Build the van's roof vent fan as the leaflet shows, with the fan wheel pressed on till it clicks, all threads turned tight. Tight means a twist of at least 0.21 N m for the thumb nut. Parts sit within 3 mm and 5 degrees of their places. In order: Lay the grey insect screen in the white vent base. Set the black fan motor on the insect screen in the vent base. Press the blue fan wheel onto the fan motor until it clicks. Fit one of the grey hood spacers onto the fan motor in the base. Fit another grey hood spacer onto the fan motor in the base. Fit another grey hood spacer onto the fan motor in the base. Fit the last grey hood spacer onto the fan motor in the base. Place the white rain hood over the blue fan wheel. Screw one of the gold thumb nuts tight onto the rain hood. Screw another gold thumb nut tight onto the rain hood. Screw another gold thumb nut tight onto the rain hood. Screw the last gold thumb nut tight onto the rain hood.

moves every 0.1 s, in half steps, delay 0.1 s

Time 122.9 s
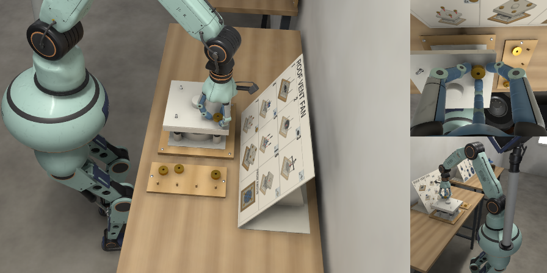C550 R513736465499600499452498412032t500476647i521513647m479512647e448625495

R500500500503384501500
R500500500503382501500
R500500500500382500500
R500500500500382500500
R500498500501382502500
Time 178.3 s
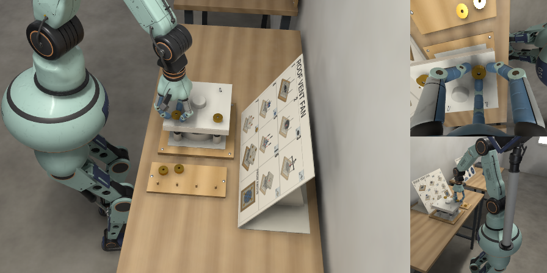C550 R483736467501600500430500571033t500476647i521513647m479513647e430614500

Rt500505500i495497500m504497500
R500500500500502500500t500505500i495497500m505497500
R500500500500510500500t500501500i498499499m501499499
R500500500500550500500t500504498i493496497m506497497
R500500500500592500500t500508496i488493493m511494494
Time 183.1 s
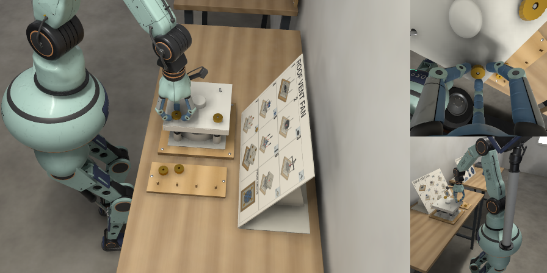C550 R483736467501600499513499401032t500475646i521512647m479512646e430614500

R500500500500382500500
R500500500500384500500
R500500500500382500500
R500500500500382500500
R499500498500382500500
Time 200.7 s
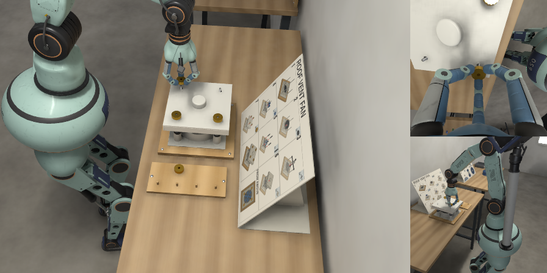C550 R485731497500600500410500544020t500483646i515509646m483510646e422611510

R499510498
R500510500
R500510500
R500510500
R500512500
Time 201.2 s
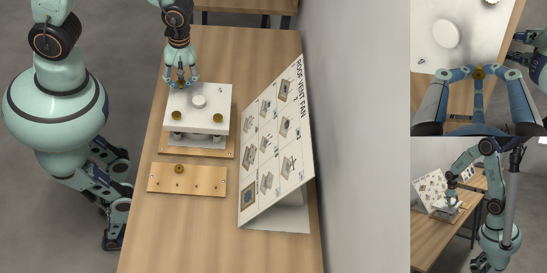C550 R485734497501600500410501544020t500483646i515509646m483510646e424611509

R500512500
R500510500
R500508500
R500500500
hold
hold
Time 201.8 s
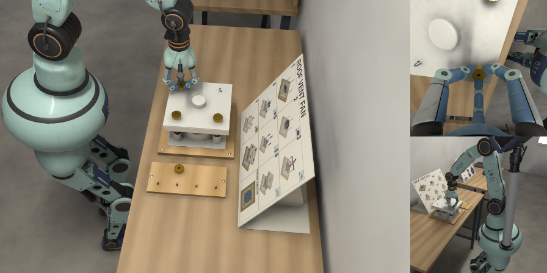C550 R485736497501600500410501544020t500483646i515509646m483510646e425612509

hold
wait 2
R500500500502548499500t499514493i483492491
R500500500502598499500t499512494i484493492m518490490
R500500500500618500500t499512494i484494492m516490491
R502500499500618500500t499511495i485494493
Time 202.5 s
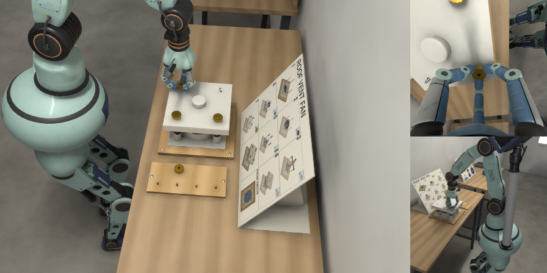C550 R485736497501600500440501580020t500483646i516509646m483510646e425612509

R502500499500616500500t499510495i486494493m515491492
R502500499502618499500t499510495
R503500501501620497500t499510495m514491492
R504500499499620498500
R504500499500618500500t499509496i486495494m514490492
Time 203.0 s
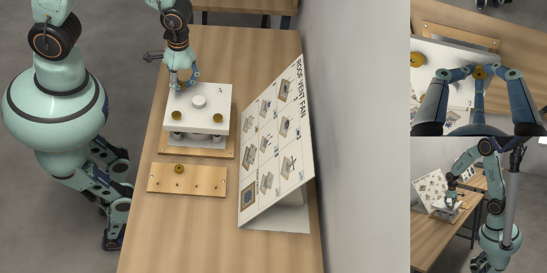C550 R485736497502600500546499589021t500483646i517510646m484511646e425612509

R504500499502618499500
R504500499502616499500
R504500499500616500500
R503500497500618500500
R503500497499620498500
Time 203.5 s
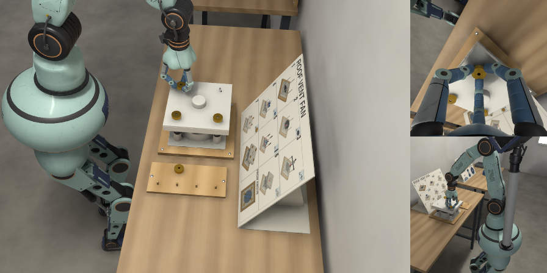C550 R485736497501600499600499498021t500482646i517509646m484510646e425612509

R503500497499620498500
R503500497499618498500i485497493m512491493
R501500497500616500500
R501500497502618499500
R501500496499618498500
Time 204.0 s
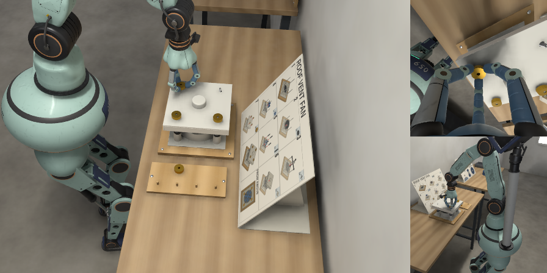C550 R485736497500600499541499409021t500482646i517509646m484509646e426612509

R501500496499618498500
R499500498500616500500
R499500498500618500500
R499500498500618500500
R499500498499620498500
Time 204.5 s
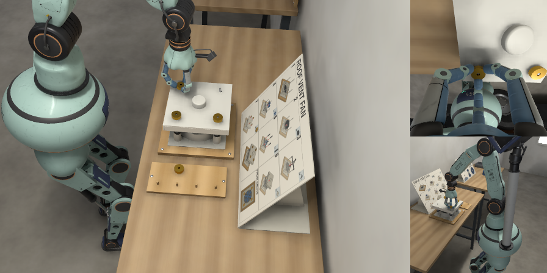C550 R485736497500600500436500423021t500482646i516509646m483509646e426612509

R499500498500620500500
R499500498500608500500t499511495i488496495m513492493
R499500498500568500500
R500500500500524500500
Rt499509496i490496496m512493494
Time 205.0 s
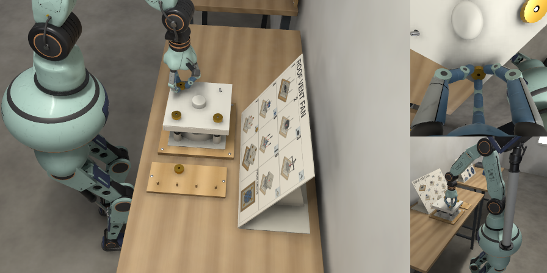C550 R485736497501600500400501499021t500482646i515510646m482509646e426612509

Rt499507497i492497497m510494495
Rt500505498i494498498m508496497
Rt500502499i498499499m503498499
Rt500499500i501500500m499500500
Rt500497500i503501500m497501500
R500500500500490500500t500496500i503502500m497502500
R500500500500450500500
R500500500500408500500t500497500m499501500
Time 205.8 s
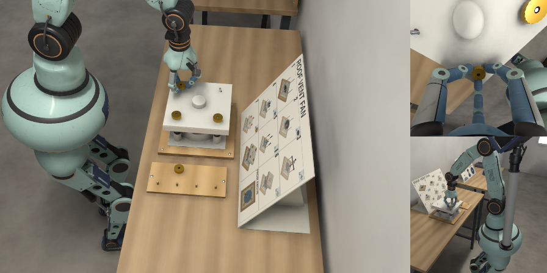C550 R485736497501600500400501491028t500479646i519512646m479511646e426612509

R500500500500386500500i502500500
R500500500500382500500t500498500
R500500500500382500500
R500500500500382500500
R500500500500382500500
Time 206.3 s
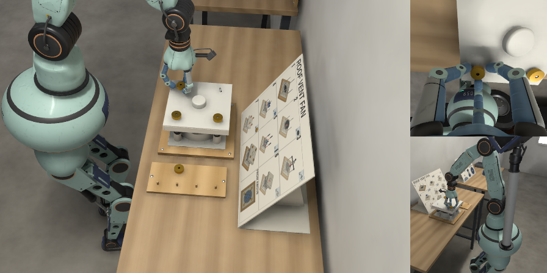C550 R485736497501600500460500408032t500476646i521512646m479512646e426612509

R500500500502384499500
R500500500502382499500
R500500500500382500500
R500500500500382500500
R500500500500382500500
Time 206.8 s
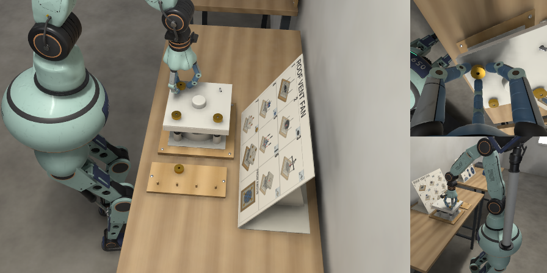C550 R485736497501600500566500424032t500476646i521512646m479512646e426612509

R500500500500382500500
R500500500500382500500
R500500500500382500500
R500500500500384500500
R500500500500384500500
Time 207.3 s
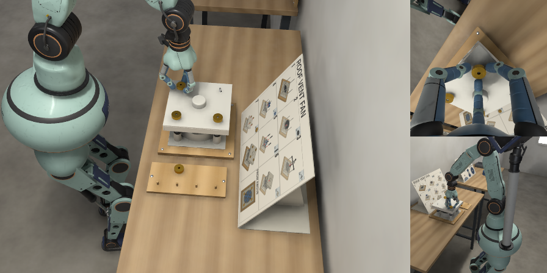C550 R485736497501600501597499526032t500476646i521512646m479512646e426612509

R500500500499382498500
R500500500499382498500
R500498500500382500500
R501500502498382501500
R501500502498382501500
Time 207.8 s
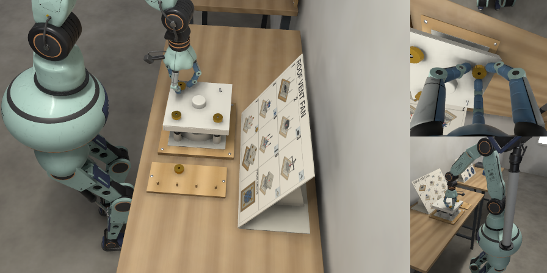C550 R485736497501600501519499598032t500475646i521512646m479512646e425612509

R500500500500382500500
R500500500500384500500
R500500500500384500500
R500500500500390500500
R500500500500432500500
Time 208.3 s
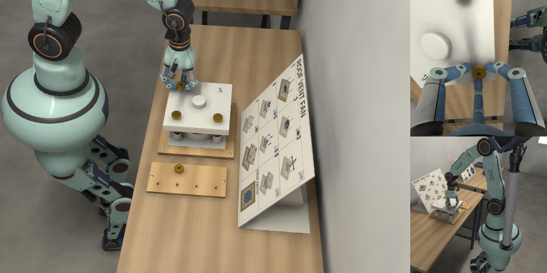C550 R485736497501600500420500560032t500475646i521512646m479512646e426612509

R500500500500478500500
hold
hold
Rt500504500i496498500m504498500
hold
Rt500504500i496498500m504498500
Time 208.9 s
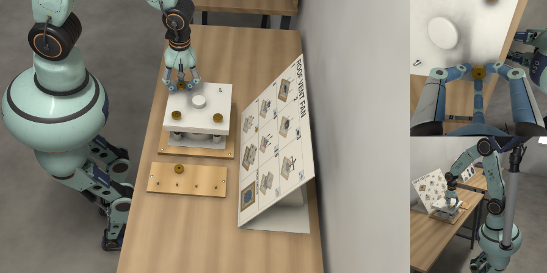C550 R485736497501600500410500544029t500477646i519511646m480511646e426612509

R500500500500508500500t500504500i496498500m504498500
R500500500500550500500t500504500i500499500m500501500
R500500500500594500500t500501500i499499500m501500500
R500500500500612500500t500504498i493497497m506496497
R500500500500616500500t500507496i486495493m512492494
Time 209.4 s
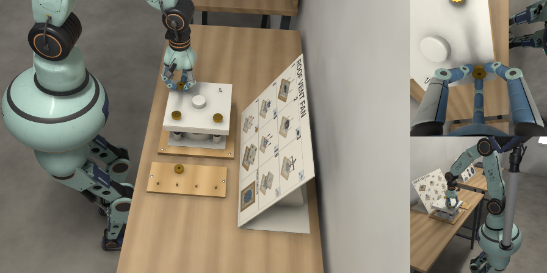C550 R485736497501600500440500580024t500481647i519509647m482511647e426612509

R500500500500618500500t500509495i483494491m514490492
R500500500500618500500
R503498501498620501500i484495493
R502498499498618501500m513492493
R502498499500618500500i484496493
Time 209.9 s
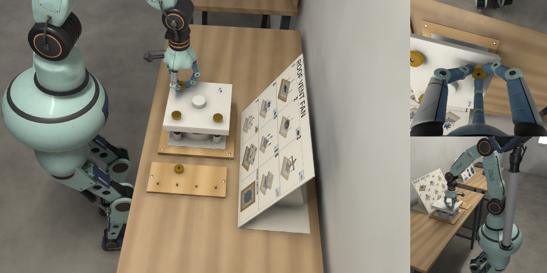C550 R485736497500600500546500589021t500482645i517508646m483509646e426612509

R502498499502618499500
R502498499500618500500
R502498499500618500500
R502498499500616500500
R501498497500618500500
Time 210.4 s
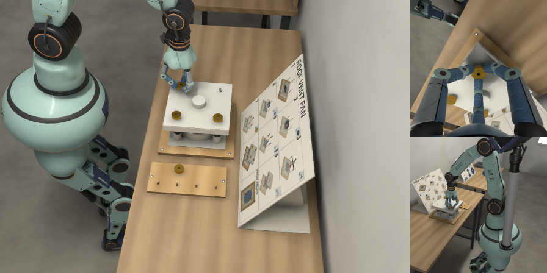C550 R485736497500600500600500497021t500482645i517508646m483509646e426612509

R501498497500618500500i484497493
R501498497500618500500
R501498497500618500500
R501498497500618500500
R499498498500618500500
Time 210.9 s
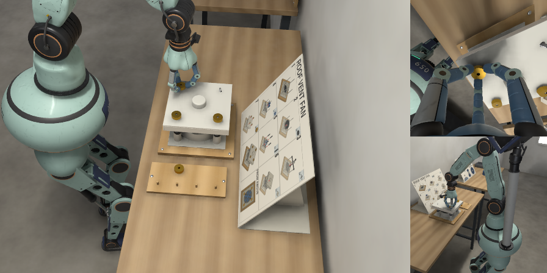C550 R485736497500600501541501409021t500481646i517509646m483509646e426612509

R499498498500618500500
R500498500498618501500
R500498500498618501500
R500498500500620500500
R500498500500616500500
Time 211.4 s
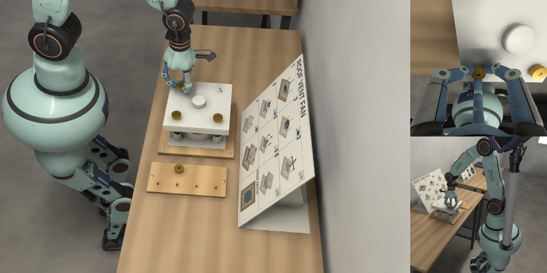C550 R486736497500600500436501423021t500482645i516509646m482509646e426612509

R500498500500618500500
R498498501500610500500
R498498501500568500500
R500498500500524500500t500508497m515494493
hold
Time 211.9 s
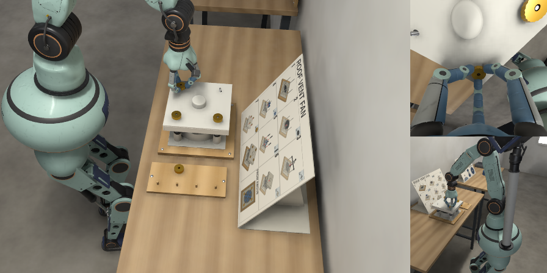C550 R485736497501600501400501499021t500482645i516510646m482509646e426612509

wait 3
R499496503
hold
hold
Rt500506498i488497495m512495495
R499496503500498500500t500502499i496499498m504498498
Rt500499500i501501500m499501500
R500498500500490500500t500497500i503502500m497502500
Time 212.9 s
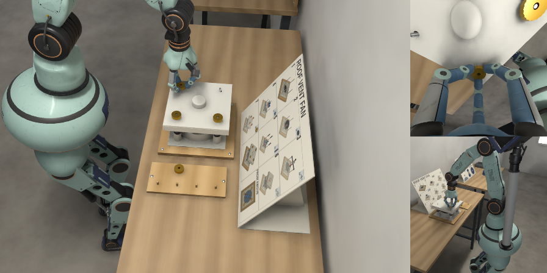C550 R485736497501600501400501499022t500482646i517510647m482509646e426612509

R500498500500450500500t500496500m497502500
R500500500500408500500
R500500500499386498500
R500500500499384498500t500499500i502501500
R498500501500384500500t500499500
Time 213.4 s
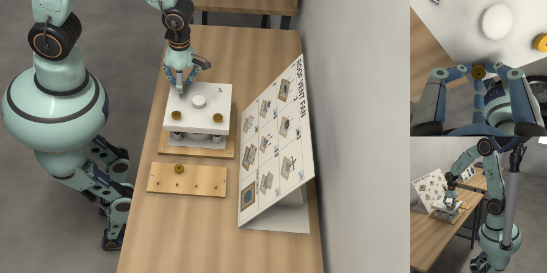C550 R485736497501600501418501443030t500477646i520512647m479511646e425612509

R500500500500382500500t500499500
R500500500500382500500m500501500
R500500500499382498500t500499500
R500500500499382498500
R500500500500382500500
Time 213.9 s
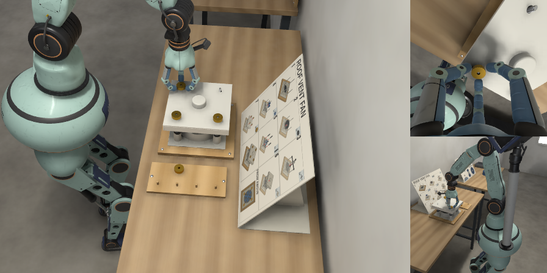C550 R485736497501600501515500401032t500476646i521513647m479512647e425612509

R500500500500382500500
R500500500500382500500
R500500500500384500500
R500500500500382500500
R500500500500382500500
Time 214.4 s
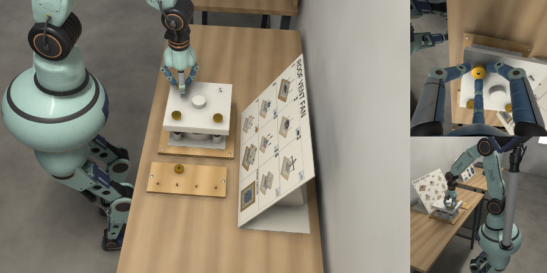C550 R485736497501600501595499470033t500476646i521513647m479512647e425612509

R500500500499382498500
R502500499499382498500
R500498500500384500500
R500500500500384500500
R500500500500382500500
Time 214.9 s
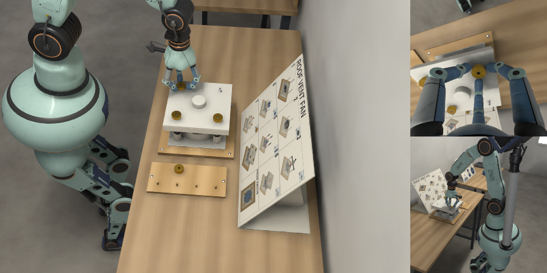C550 R485736497501600501568499573033t500476646i521513647m479512647e425612509

R500500500499382498500
R500500500499382498500
R500500500498382501500
R500500500498382501500
R500500500499382498500
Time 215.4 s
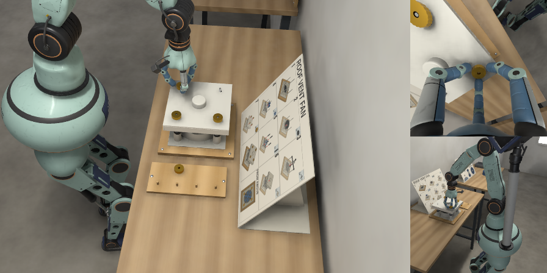C550 R485736497500600501464500593033t500476646i521513647m479512647e426612509

R500500500501390497500
R500500500500432500500
R500500500500476500500
R500500500500496500500
hold
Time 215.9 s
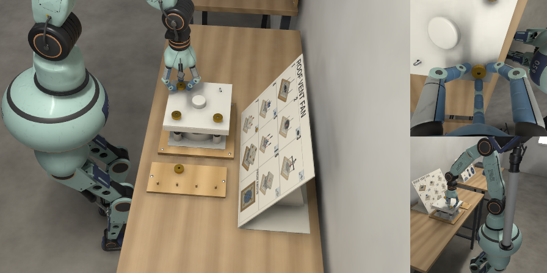C550 R485736497501600501410500543033t500476646i521513647m479512647e425612509

Rt500504500i496497500m504497500
hold
Ri496497500m504497500
R500500500500502500500t500504500i495497500m504497500
R500500500500510500500m501500500
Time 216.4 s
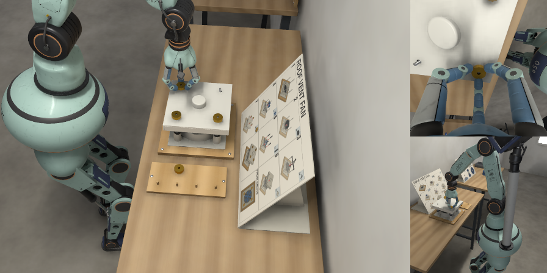C550 R485736497501600501410500544025t500479646i518510647m482510647e425612509

R500500500500550500500t500501500i497499499m503499499
R500500500500592500500t500504498i492496496m508495496
R500500500500612500500t500508496i487494493m512492493
R500500500500618500500t500510495i485494492m514490492
R502500499501618502500
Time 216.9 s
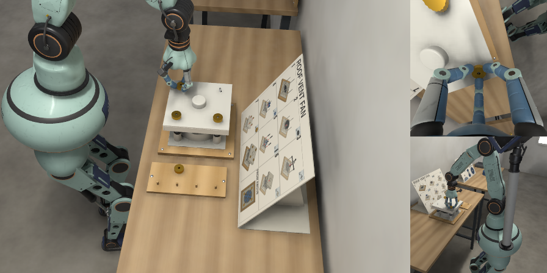C550 R485736497501600500460500592022t500481646i517508646m484510646e425612509

R502500499501616502500i485496493
R502500499500618500500
R502498499500618500500m512490493
R502500499500618500500
R502500499500618500500
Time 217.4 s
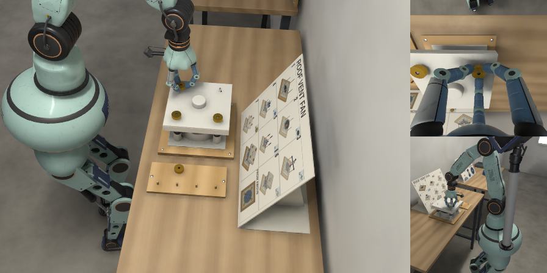C550 R485736497501600501565499576021t500481646i517508646m484510646e425612509

R502498499500618500500
R502500499500618500500
R501500497500618500500
R501500497500620500500i485497493
R501500497500620500500
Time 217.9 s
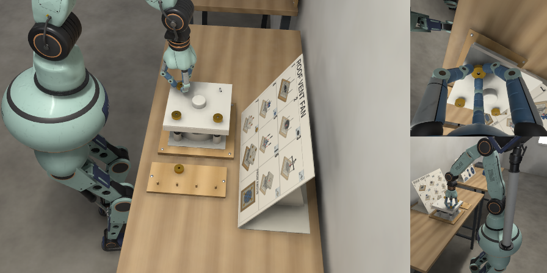C550 R485736497501600500597499474021t500481646i517507646m484509646e425612509

R501500497500618500500
R499500498500618500500
R499500498500618500500i485498494
R499500498500618500500
R499500498500618500500
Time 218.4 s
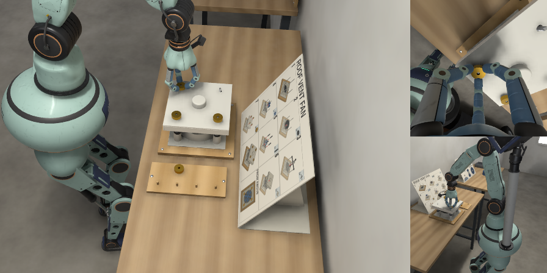C550 R485736497501600500519500402021t500481646i516508646m484509646e426612509

R499500498500620500500
R499500498500618500500
R500500500500618500500
R500500500500618500500
R500500500500616500500
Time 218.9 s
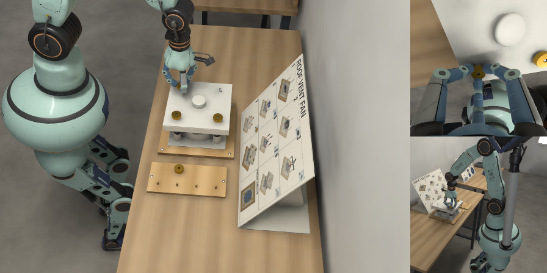C550 R485736497501600500419501441021t500481646i515508646m483509646e426612509

R500500500500610500500
R500500500500570500500
hold
Rt500507497i488498495m511492494
Rt500506498i490499496m509493496
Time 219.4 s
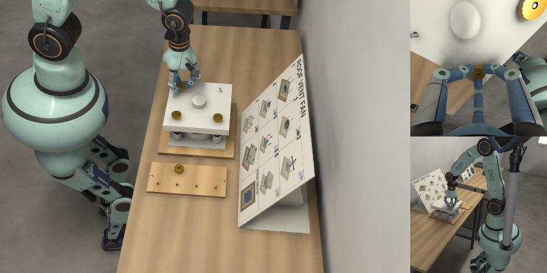C550 R485736497501600501400501501021t500481646i515509646m483509646e426612509

R500500500500500500500
Rm510493495
Ri491498496
R500502500
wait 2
Rt500505498i493498497m509495496
Rt500502499i497499499m503498499
R500502500500498500500t500499500i501501500m499500500
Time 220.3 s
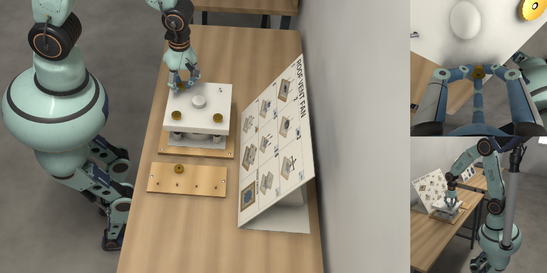C550 R485736497501600501400501500022t500481646i515510646m482509647e426612509

R500502500500490500500t500497500i503502500m497501500
R500502500500450500500t500496500i503502500m497502500
R501500502500408500500
R500500500500388500500t500499500
R500500500499382498500i502501500
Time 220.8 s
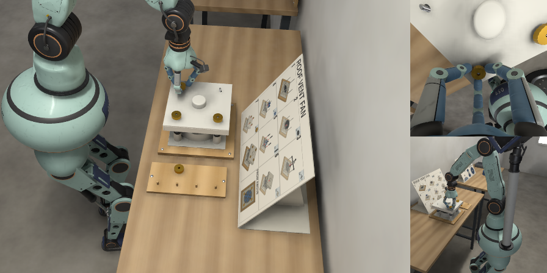C550 R485736497501600501411501454030t500477646i518512646m479511647e426612509

R500500500499382498500t500499500i502501500m500501500
R500500500500382500500
R500500500500382500500
R500500500500382500500
R500500500499382498500
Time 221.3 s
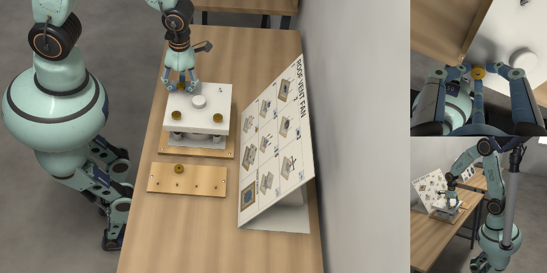C550 R485736497501600501502500400032t500476646i520513646m479512647e426612509

R500500500499382498500
R500500500498384501500
R500500500498380501500
R500500500500382500500
R500500500500384500500
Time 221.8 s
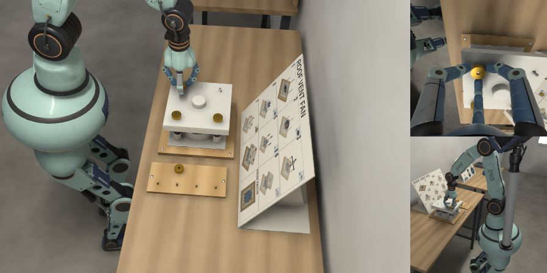C550 R485736497502600500591499460032t500476646i520513646m479512647e426612509

R500500500500382500500
R500500500500382500500
R500500500500382500500
R500500500500382500500
R500500500500384500500
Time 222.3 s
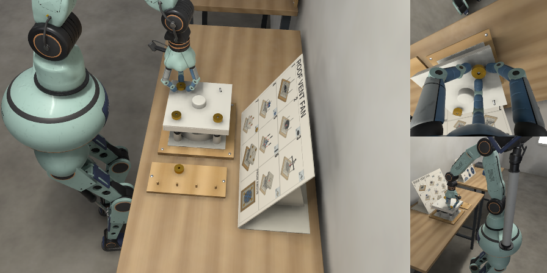C550 R485736497501600501576498565032t500476646i520513646m479512647e426612509

R500500500499384498500
R501500502499382498500
R501500502497382499500
R500500500498382501500
R500500500500382500500
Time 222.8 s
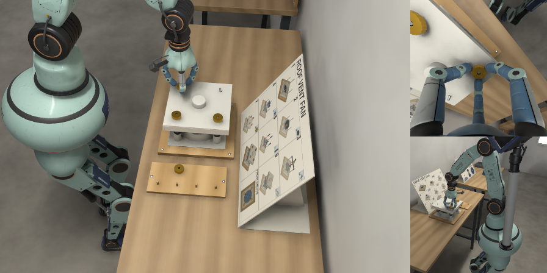C550 R485736497501600501476500597032t500476646i520513646m479512647e426612509

R500500500500380500500
R500500500499390498500
R500500500499432498500
hold
hold
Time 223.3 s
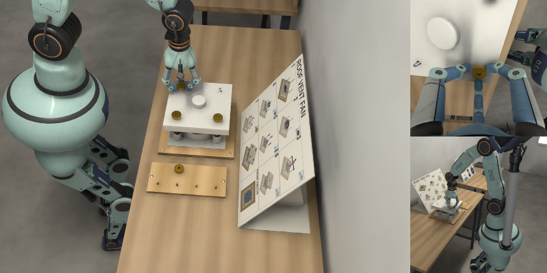C550 R485736497501600501410501544032t500476646i520513646m479512647e426612509

R500500500500500500500
hold
Rt500504501i496497501m505498500
Ri496497501
Rt500504500i496497500m505497500
R500500500500502500500t500506500m505497500
R500500500500510500500t500506500i499499499m501500499
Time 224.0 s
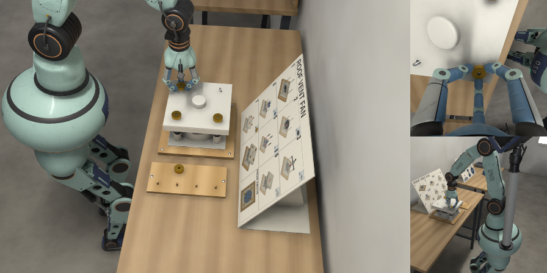C550 R485736497501600501410501544025t500480647i518511648m482510647e426612509

R500500500501550502500t500501500i498499499m502499499
R500502500501592502500t500503497i492496496m508495496
R500502500500614500500t500508496i486493494m513491494
R500500500500618500500t500511494i483492492m515491492
R500498500500618500500
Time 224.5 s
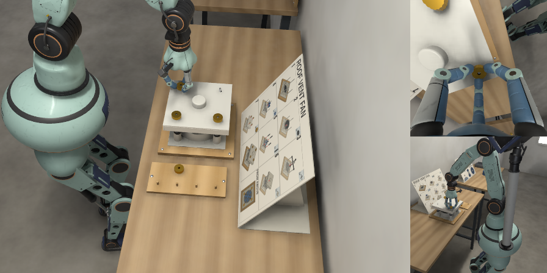C550 R486737497501600501460500592021t500481647i517509647m484509646e426612509

R500500500503618501500t500511495m513493493
R498500501502618499500
R498498501500618500500
R500498500501618502500
R500498500503618501500
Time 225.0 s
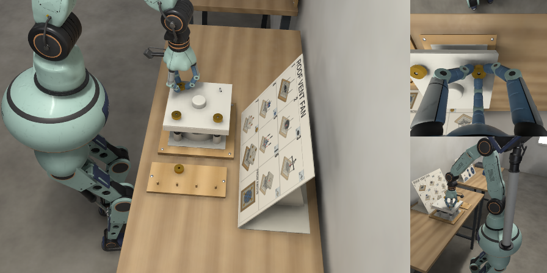C550 R485737497502600501565498576021t500481646i517509647m484508646e426612509

R500498500500618500500
R501498502500618500500
R501498502500618500500
R500498500502618499500
R501498502502618499500i486492493
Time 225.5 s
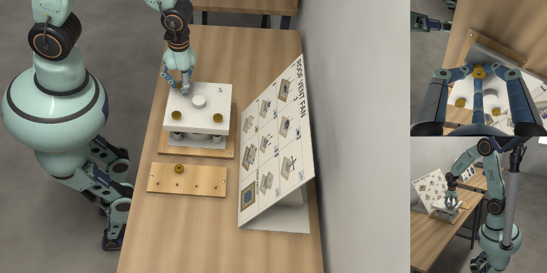C550 R485737497502600500597498475021t500481646i516509647m484508646e425612509

R503498501500620500500
R502498499500618500500
R502498499502618499500
R502498499502616499500
R502498499500618500500
